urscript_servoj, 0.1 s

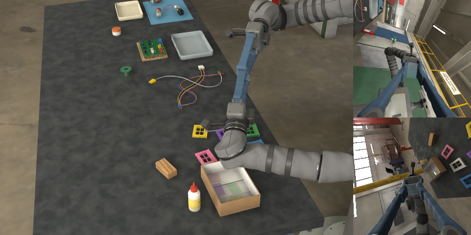R joints 56 39 -47 120 -129 58 -95, 560 5 1129, 47 81 -35, -22 -28 -93, 28. L joints 58 26 -57 60 -45 102 -27, 568 35 1119, -33 -88 34, 21 28 94, 28. Camera 888 1160 1852, -8 -80 -60, -99 14 -5
servoj([0.9737, 0.6887, -0.8228, 2.0923, -2.2495, 1.0124, -1.6539]) # right
rq_move(197) # right
servoj([1.0155, 0.4494, -0.9888, 1.0513, -0.7883, 1.7814, -0.4799]) # left
rq_move(198) # left

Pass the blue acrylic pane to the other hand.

servoj([0.9751, 0.6896, -0.8225, 2.0862, -2.2312, 1.0088, -1.6702]) # right
rq_move(209) # right
servoj([1.0115, 0.4480, -0.9867, 1.0512, -0.7833, 1.7806, -0.4784]) # left
rq_move(169) # left
